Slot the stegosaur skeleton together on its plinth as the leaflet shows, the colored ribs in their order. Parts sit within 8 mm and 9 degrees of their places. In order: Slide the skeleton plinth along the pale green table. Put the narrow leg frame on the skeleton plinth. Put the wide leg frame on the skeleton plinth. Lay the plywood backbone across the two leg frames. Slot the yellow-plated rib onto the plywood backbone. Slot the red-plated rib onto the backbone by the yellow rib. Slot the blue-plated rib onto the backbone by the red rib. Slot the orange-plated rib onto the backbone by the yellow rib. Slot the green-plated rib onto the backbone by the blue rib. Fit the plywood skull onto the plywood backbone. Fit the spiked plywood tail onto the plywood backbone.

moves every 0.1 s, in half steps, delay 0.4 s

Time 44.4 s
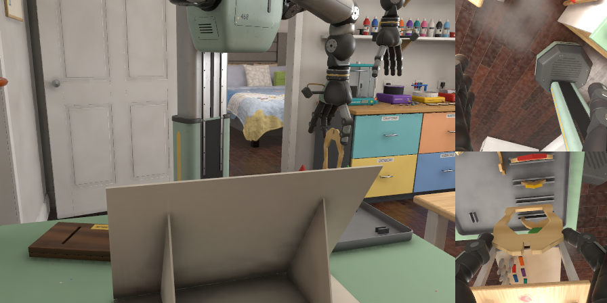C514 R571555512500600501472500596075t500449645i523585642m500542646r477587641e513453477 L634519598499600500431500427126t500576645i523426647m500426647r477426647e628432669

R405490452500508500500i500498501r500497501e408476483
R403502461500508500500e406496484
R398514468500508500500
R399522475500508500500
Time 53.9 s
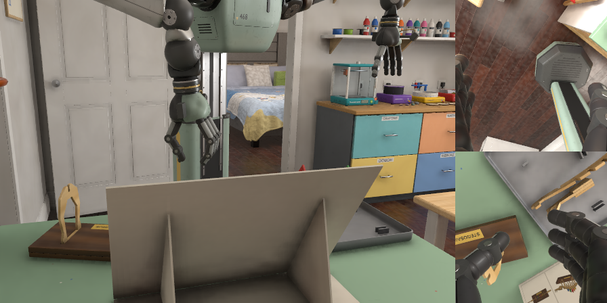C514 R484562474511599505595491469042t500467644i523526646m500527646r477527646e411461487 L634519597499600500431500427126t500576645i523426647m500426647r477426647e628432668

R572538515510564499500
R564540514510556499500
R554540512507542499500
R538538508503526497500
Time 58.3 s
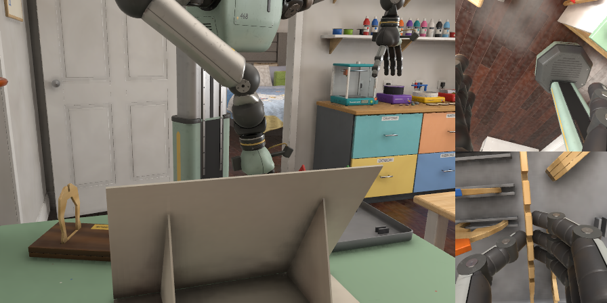C514 R522593481517598506531500405002t500487644i523508646m500507646r477506646e452473468 L634519597499600500431500427126t500576645i523426647m500426647r477426647e628432668

R411434478497516500500
R411442478497514500500
R408446478497514500500
R403452477497514500500
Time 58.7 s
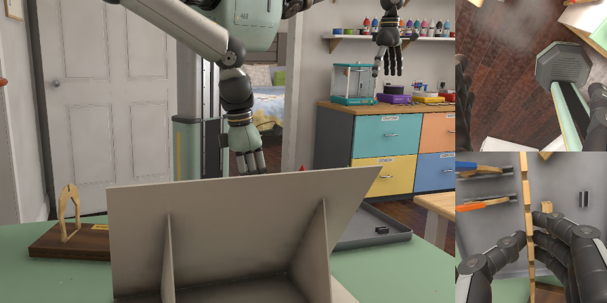C514 R512578478517598503525498403001t500488644i523507646m500507646r477506646e437466472 L634519597499600500431500427126t500576645i523426647m500426647r477426647e628432668

R400458474497512500500e419494581
R396468475497512500500e429500583
R396474475497512500500e440504581
R397482474498510501500e451500572
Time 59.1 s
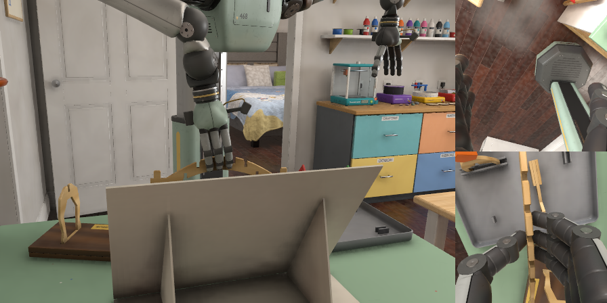C514 R493565473518598498514496401001t500488644i523507646m500507646r477506646e414461485 L634519597499600500431500427126t500576645i523426647m500426647r477426647e628432668

R395490471498510501500e460500567
R398498471498508501500r500491496
R396502469498508501500
R400510471497508500500
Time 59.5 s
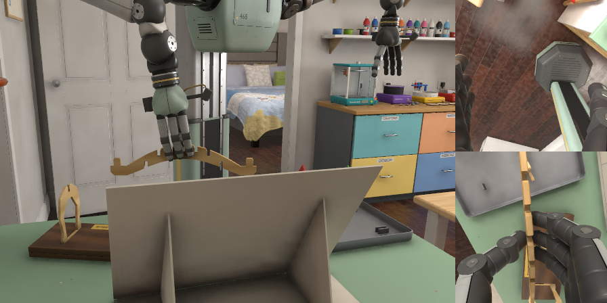C514 R471558466518598494505493400001t500488644i523507646m500507646r477506646e397460503 L634519598499600500431500427126t500576645i523426647m500426647r477426647e628432668

R410516473497506500500
R428520482e496502517
R451520488
R475522495
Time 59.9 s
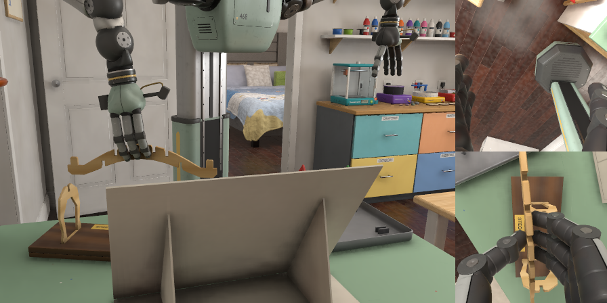C514 R449557459518598492498492400001t500488644i523507646m500507646r477505646e390459516 L634519597499600500431500427126t500576645i523426647m500426647r477426647e628432668

R492520499
R500512503
hold
hold
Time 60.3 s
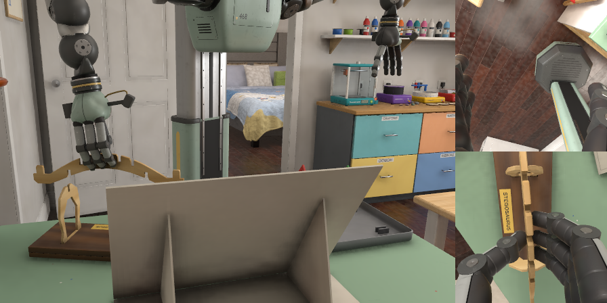C514 R433561454518598491496492400001t500488644i523507646m500507646r477505646e388459520 L634519597499600500431500427126t500576645i523426647m500426647r477426647e628432668

hold
hold
hold
hold
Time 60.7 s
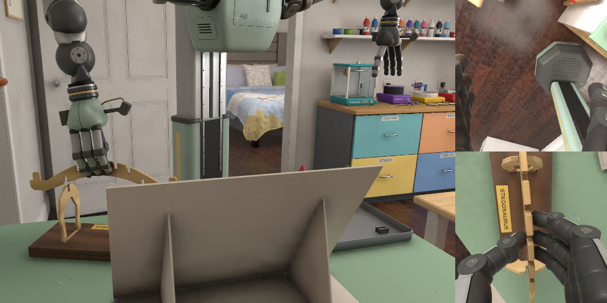C514 R432564454518598491496491400001t500488644i523507646m500507646r477505646e389459519 L634519597499600500431500427126t500576645i523426647m500426647r477426647e628432668

R501498502
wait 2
R500498503
hold
R498500504498502501500
R497502505497504505500
R495504507495504507500
R497508505497502505500
R497512503498502504500
R498516501
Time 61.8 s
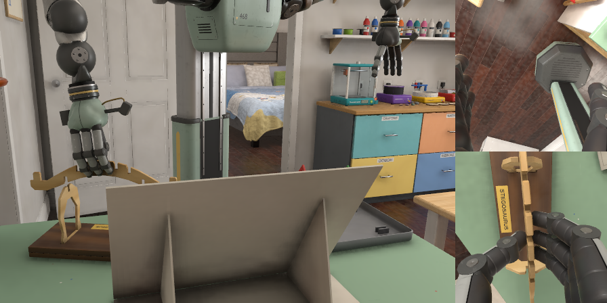C514 R432565454517598490495491401001t500488644i523507646m500507646r477505646e389459519 L634519597499600500431500427126t500576645i523426647m500426647r477426647e628432668

R501516502
R501512502498500501500
R503510503
R503506503
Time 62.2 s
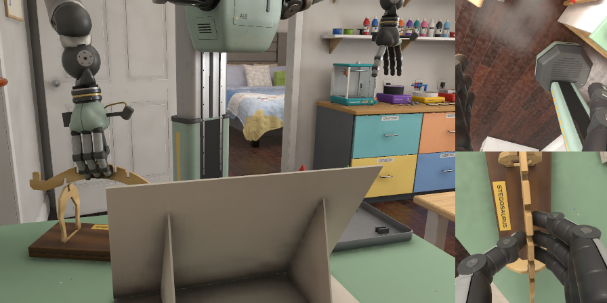C514 R432567455513598488493489401001t500488644i523507646m500507646r477505646e389459519 L634519597499600500431500427126t500576645i523426647m500426647r477426647e628432668

R503506500499498496500
R501510502499498493500
R498512504499500493500
R497512503499502493500
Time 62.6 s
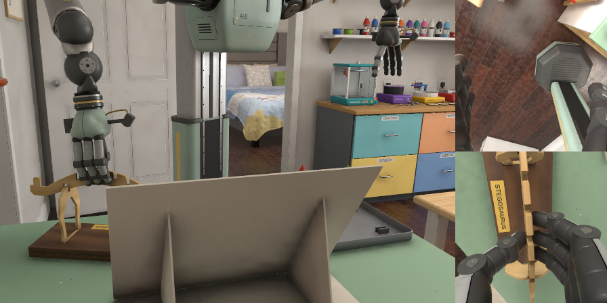C514 R432570455512599487493488401001t500488644i523507646m500507646r477505646e390460517 L634519597499600500431500427126t500576645i523426647m500426647r477426647e628432668

R497510503
hold
hold
hold
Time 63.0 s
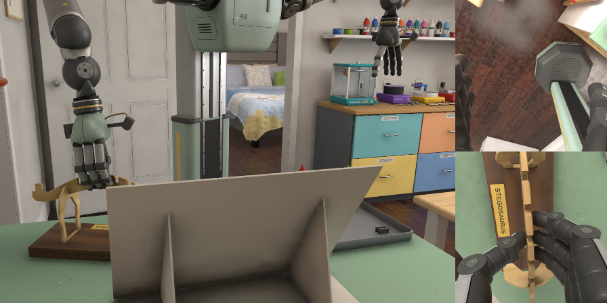C514 R432572454516598487493488401001t500488644i523507646m500507646r477505646e389460518 L634519597499600500431500427126t500576645i523426647m500426647r477426647e628432668

hold
Rt500509497i500497499m500497499r500496498
Rt500495503i500518506m500514505r500519506
Rt500465508i500559504m500536507r500554505
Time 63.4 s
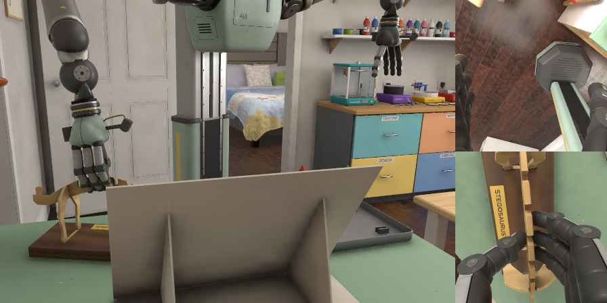C514 R432574455517598487493488401001t500488644i523507646m500507646r477505646e389461518 L634519598499600500431500427126t500576645i523426647m500426647r477426647e628432668

Rt500446505i500581491m500560502r500588488
Rt500447500i500576479m500554497r500573484
Rt500463495i500547478m500537494
Rt500477493i500522485m500517495r500517489
Rt500486495i500510492r500510492
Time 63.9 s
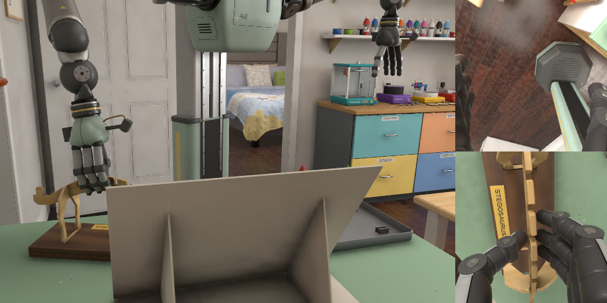C514 R432574455517598487492488401018t500483647i523524652m500518650r477522652e389461518 L634519597499600500431500427126t500576645i523426647m500426647r477426647e628432668

Rt500491497r500510492
R498490504t500499498m500498499
R495476507t500505499m500494499e495500512
R495468507t500510499m500491499e493498516
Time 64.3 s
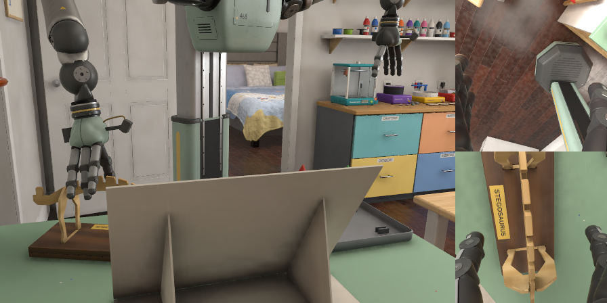C514 R432574454517598487493488401122t500432648i523598633m500571648r477593637e389461518 L634519597499600500431500427126t500576645i523426647m500426647r477426647e628432668

R501468507t500510499m500490499e495498512
R515472508498492501500t500510500m500489500
R534474513497480503500t500508500m500489500
R557472518497466505500t500507500m500489500
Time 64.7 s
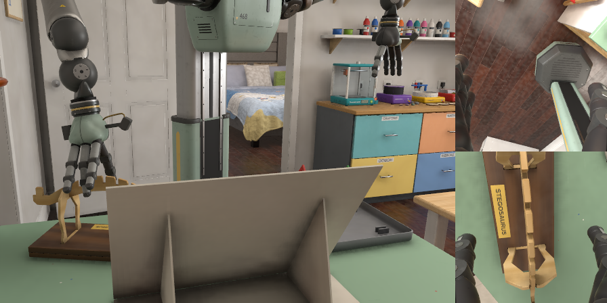C514 R432572455517598487493488401125t500428646i523603629m500570647r477603629e389460519 L634519597499600500431500427126t500576645i523426647m500426647r477426647e628432668

R577468524495452509500t500506499m500488500
R590468529493444511500t500506499m500488500e516496463
R596470534493438511500t500507499m500489500e518498453
R599474535492438509500t500508500m500495500e528500446
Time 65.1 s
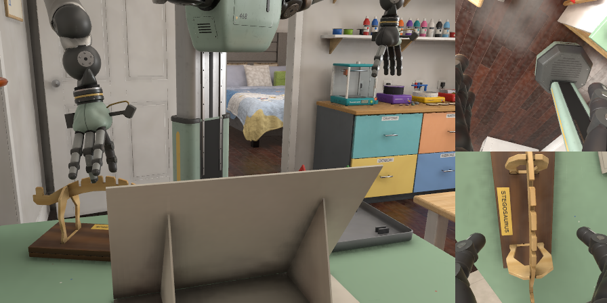C514 R435566457517598487499487401101t500439645i523603629m500558646r477603629e388459521 L634519597499600500431500427126t500576645i523426647m500426647r477426647e628432668

R598478536493438511500t500509500m500496500e533504436
R599478537495438509500t500509500
R596482537495438509500t500502500
R590486539495440509500t500502500i500499501m500491499r500499501
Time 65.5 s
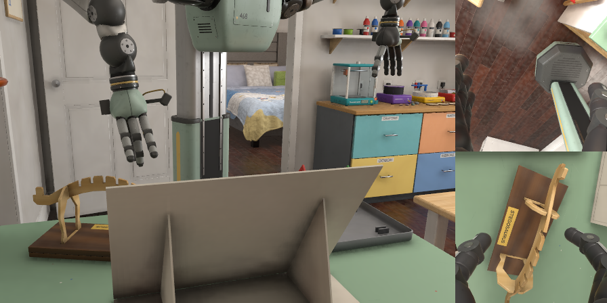C514 R454559462515598489539484410081t500446645i523603629m500544646r477603629e391458514 L634519597499600500431500427126t500576645i523426647m500426647r477426647e628432668

R591486541496438508500t500498500m500499500
R591490541496438508500t500502500
R589492538495438507500t500505500
R587494542496438508500
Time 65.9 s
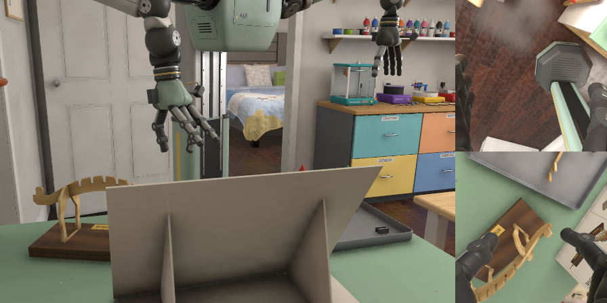C514 R474555470512599491577484438069t500454645i523603629m500541646r477603629e400458499 L634519597499600500431500427126t500576645i523426647m500426647r477426647e628432668

R584496542496438508500t500502500m500497500
R583500540496438508500t500507500i500498501m500488499r500498501
R583502540498438507500t500502500i500500499m500501500r500500499e614502449
R581504541498438507500i500501499r500501499e620490457
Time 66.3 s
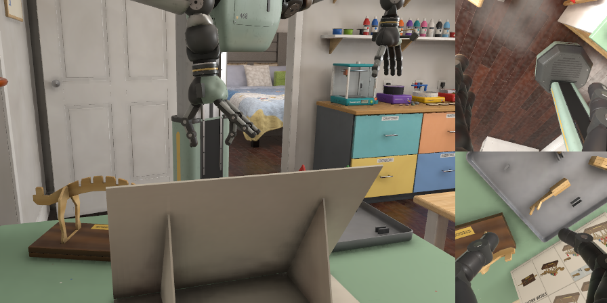C514 R494553479510599492597488480067t500454645i523602630m500539646r477602630e417460483 L634519597499600500431500427126t500576645i523426647m500426647r477426647e628432668

R577504540497438505500e617482468
R575506539498438504500e615476479
R570510538499438506500e612480487
R572512536499438506500
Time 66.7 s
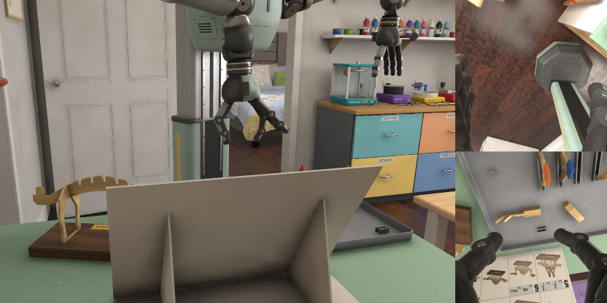C514 R512553488508600494596494527056t500459645i523600631m500533646r477600631e441461470 L634519597499600500431500427126t500576645i523426647m500426647r477426647e628432668

R570514538499438506500
R566518536501438504500
R565520534501438504500
R562524534500438503500
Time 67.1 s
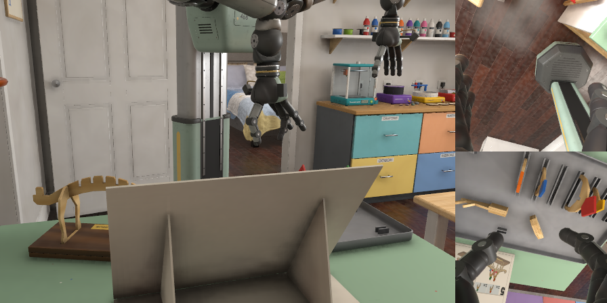C514 R529555496505600496574499568063t500459645i523603629m500539646r477603629e466457465 L634519598499600500431500427126t500576645i523426647m500426647r477426647e628432668

R560526531500438503500e580510521
R556528529503438503500e575506524
R554532528503440503500
R546536521501450502500
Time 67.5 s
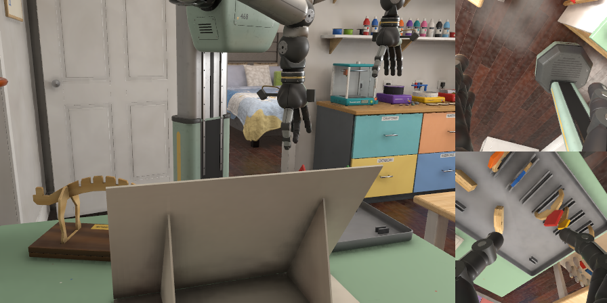C514 R544559504502600498534501594063t500459645i523603629m500540646r477603629e487459467 L634519598499600500431500427126t500576645i523426647m500426647r477426647e628432668

R540536516500464500500
R526534509500480500500e531532518
R511532507
R500522503
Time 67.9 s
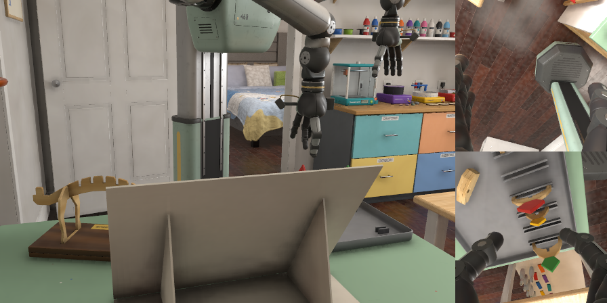C514 R557566511500600500488500599063t500459645i523603629m500540646r477603629e504461472 L634519598499600500431500427126t500576645i523426647m500426647r477426647e628432669

R497508500
hold
hold
hold
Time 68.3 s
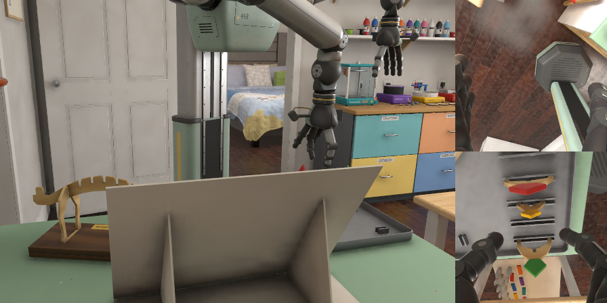C514 R564574513499600500471499596063t500459645i523603629m500540646r477603629e511467476 L634519598499600500431500427126t500576645i523426647m500426647r477426647e628432668

hold
hold
R494498499
hold
R496500498
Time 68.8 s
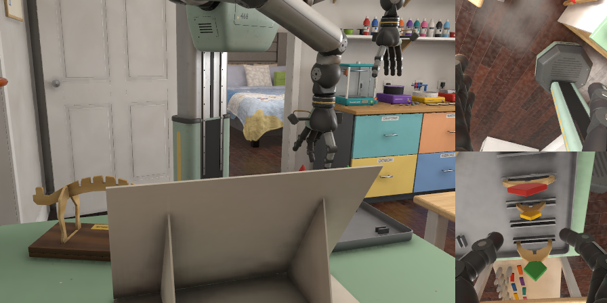C514 R564575513499600500471500596063t500459645i523603629m500540646r477603629e511467476 L634519598499600500431500427126t500576645i523426647m500426647r477426647e628432669

hold
hold
R497512500t500502500m500498500
R497530503t500505500m500495500
R497546503
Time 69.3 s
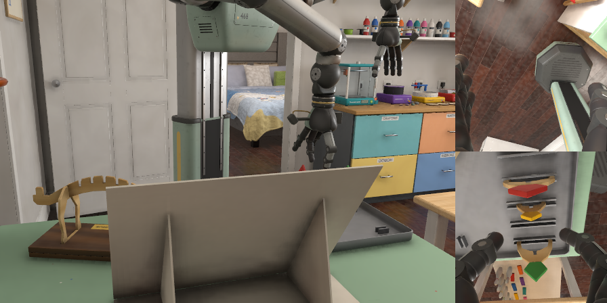C514 R563575513499600500471500596063t500459645i523603629m500540646r477603629e511467476 L634519598499600500431500427126t500576645i523426647m500426647r477426647e628432669

R497554503t500505500m500495500
R498550501t500505500m500495500
R498542501t500505500m500495500
R497536500t500505500m500495500
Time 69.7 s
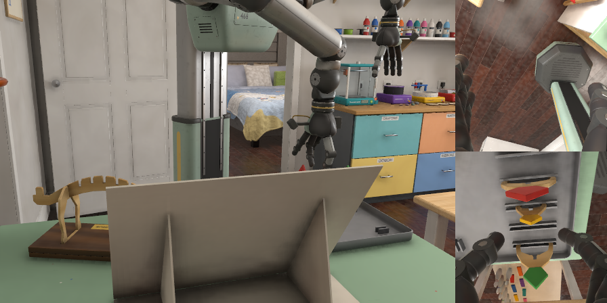C514 R563580513499600500471500596059t500461645i523603629m500537646r477603629e511470477 L634519598499600500431500427126t500576645i523426647m500426647r477426647e628432669

R496528501t500505500m500495500
R497516500t500505500m500495500
Rt500505500m500495500
Rt500505500m500495500
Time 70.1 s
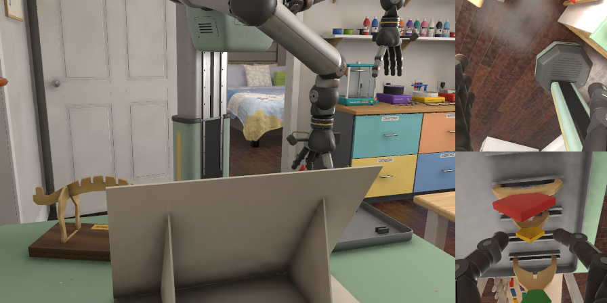C514 R563590514499600500471499596048t500466645i523603629m500532646r477603629e512477479 L634519598499600500431500427126t500576645i523426647m500426647r477426647e628432669

Rt500505500m500495500
Rt500505500m500495500
Rt500505500m500495500
Rt500505500m500495500
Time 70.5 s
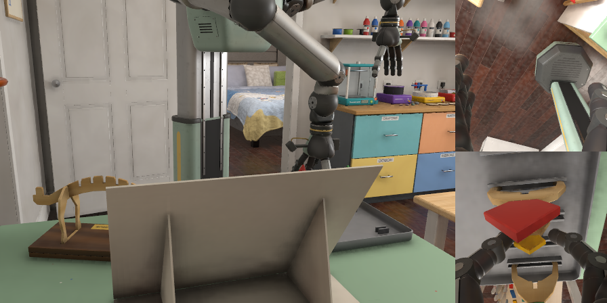C514 R563594514499600500471500596038t500471645i523603629m500526646r477603629e512479480 L634519598499600500431500427126t500576645i523426647m500426647r477426647e628432669

Rt500505500m500495500
Rt500505500m500495500
Rt500501500m500499500
Rt500506498i500498502m500490497r500498502
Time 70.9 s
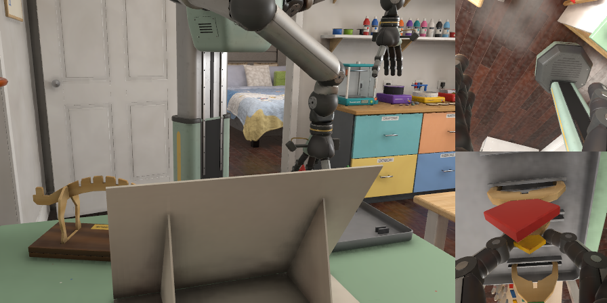C514 R563593514500600500471500596027t500476645i523603629m500521646r477603629e512479480 L634519598499600500431500427126t500576645i523426647m500426647r477426647e628432669

Rt500512495i500494505m500481492r500494505
Rt500516494m500476489
Rt500515494i500494505r500494505
R497496500t500516494i500494505m500476489r500494505
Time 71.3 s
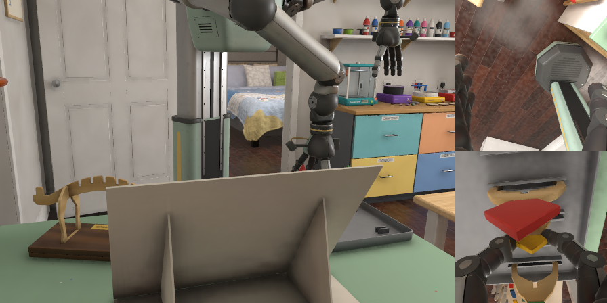C514 R563593514500600500471500596022t500479645i523603629m500519647r477603629e512479480 L634519598499600500431500427126t500576645i523426647m500426647r477426647e628432669

R498482501i500494505r500494505
R497464500t500515494i500493505r500493505
R497442497
R498426491500504500500e493452485
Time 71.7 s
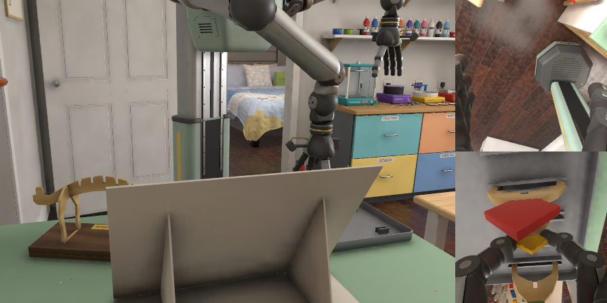C514 R563593513499600500471500596019t500481644i523597634m500517646r477597634e512479480 L634519598499600500431500427126t500576645i523426647m500426647r477426647e628432668

R495414481501508502500i500497502r500497502e483442480
R492406465501512502500e470440476
R484414446500516500500e458446475
R473428434500520500500
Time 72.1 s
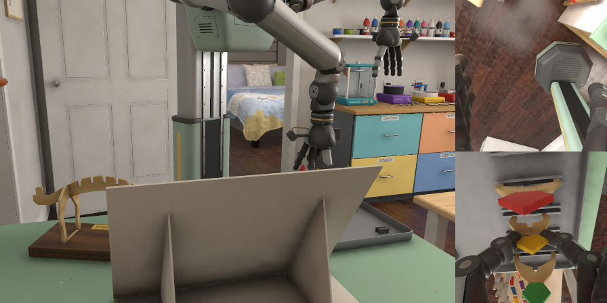C514 R563584513500600500472500596018t500481644i523589640m500517646r477589640e511475478 L634519598499600500431500427126t500576645i523426647m500426647r477426647e628432669

R458442425500522500500
R446454423500522500500
R434468427500518500500
R421474433500516500500
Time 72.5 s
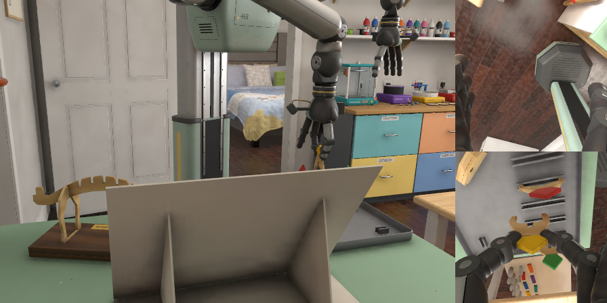C514 R561566504500600500481500598018t500481644i523587641m500517646r477587641e505463473 L634519598499600500431500427126t500576645i523426647m500426647r477426647e628432669

R416480443500514500500
R410484448500514500500e404488494
R403488453500510500500e405488501
R404490457500508500500
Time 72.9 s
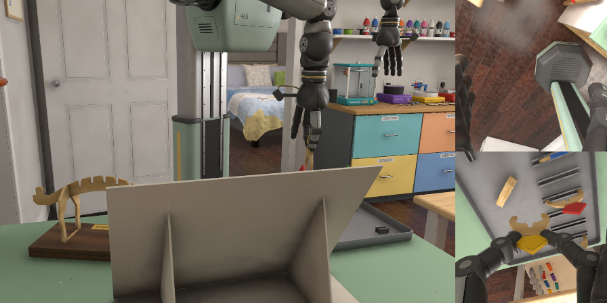C514 R549557488500600501496499600018t500481644i523587641m500517646r477587641e487456467 L634519598499600500431500427126t500576645i523426647m500426647r477426647e628432669

R401494460500508500500
R400496464498506501500
R398496468
R402496470
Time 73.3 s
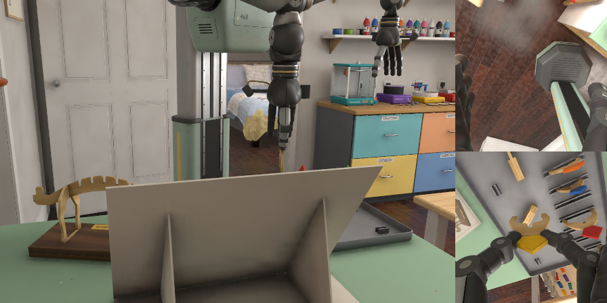C514 R530554476501600501505499600018t500481644i523587641m500517646r477587641e465454465 L634519598499600500431500427126t500576645i523426647m500426647r477426647e628432669

R399498472501502502500
R397500474
R397502474
R399502475
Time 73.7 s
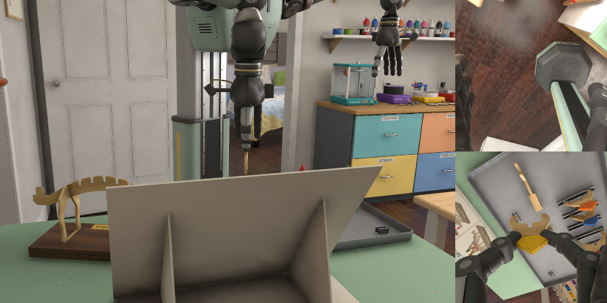C514 R509553468501600500509500600018t500481644i523587641m500517646r477587641e443455469 L634519597499600500431500427126t500576645i523426647m500426647r477426647e628432669

R397502479
R397504479
R398506481
R398508484
